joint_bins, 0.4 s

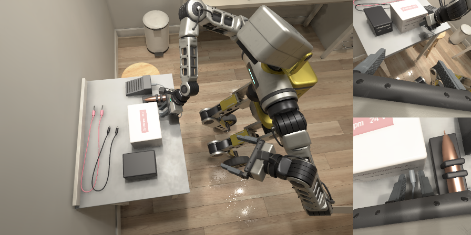R joints 117 6 -125 106 -110 58 108, 482 -1 49, 56 1 -83, 1 -100 0, 28. L joints -27 61 79 142 -61 87 -4, 271 284 239, 57 -55 -61, -68 -73 2, 110. Torso joints 287. Base. Camera 513 424 903, -10 -41 -91, -98 17 3

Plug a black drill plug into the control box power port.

144 135 141 138 145 137 119 64 128 128 128 128 128 128 128 255 128 128 128 128
